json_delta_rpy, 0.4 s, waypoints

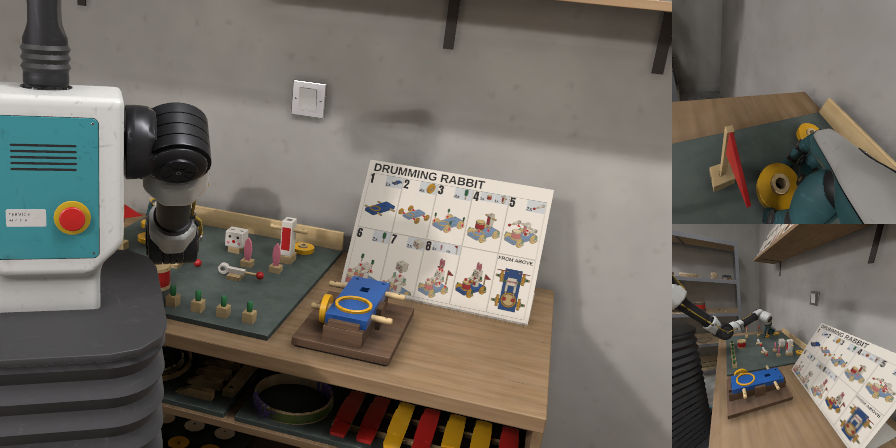R 651 -190 34, -3 26 -96, 99 14 0, 32, tips 15 14 124, 15 78 125, 7 44 66, -10 40 59, -21 40 54. Base. Camera -1136 -70 690, 90 -29 -32, -28 -96 9

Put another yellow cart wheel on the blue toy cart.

{"arm": {"position": {"x": -27.6, "y": -23.2, "z": 80.0}, "rotation": {"roll": -6.0, "pitch": 2.7, "yaw": -1.2}, "grip": 0.19, "thumb": {"thumb_x": 1.0, "thumb_y": 19.0, "thumb_z": -2.0}, "index": {"index_x": 2.0, "index_y": -17.7, "index_z": -2.9}, "middle": {"middle_x": 0.0, "middle_y": 1.0, "middle_z": -3.7}, "ring": {"ring_x": 0.0, "ring_y": 1.0, "ring_z": -1.6}, "little": {"little_x": -0.1, "little_y": 1.2, "little_z": -2.4}}, "base": {"forward": 0.0, "left": 0.1, "turn_left": 0.0}}
